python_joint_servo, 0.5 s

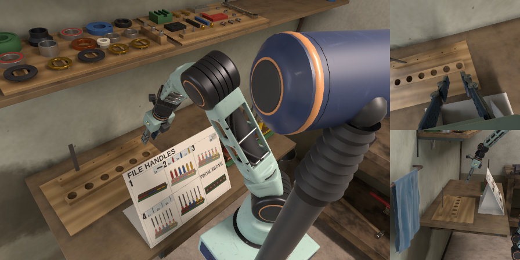R joints -47 30 -48 117 54 27 -46, 557 70 193, 39 5 -92, 13 -99 0, 36. Torso joints 418. Base. Camera -155 450 942, 57 -50 -65, -59 -80 9
arm.servo_j([-0.823, 0.531, -0.838, 2.040, 0.943, 0.478, -0.796])
arm.gripper.move(0.036)
torso.move(0.418)
base.move(0.000, 0.000, 0.000)

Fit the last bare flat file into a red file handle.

arm.servo_j([-1.066, 0.707, -0.889, 1.868, 0.901, 0.545, -0.448])
